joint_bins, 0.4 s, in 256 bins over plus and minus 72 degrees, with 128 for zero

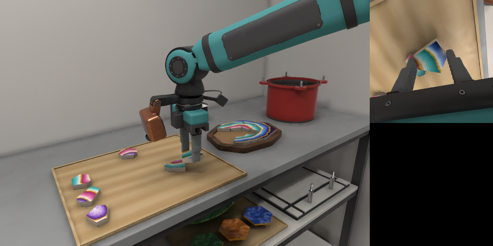R joints -21 -11 120 1 70 -56, 497 173 64, 0 1 -100, -97 23 0, 51. Camera 23 556 359, 74 -58 -33, -63 -78 -4

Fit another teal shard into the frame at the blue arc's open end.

152 129 127 128 128 169 94
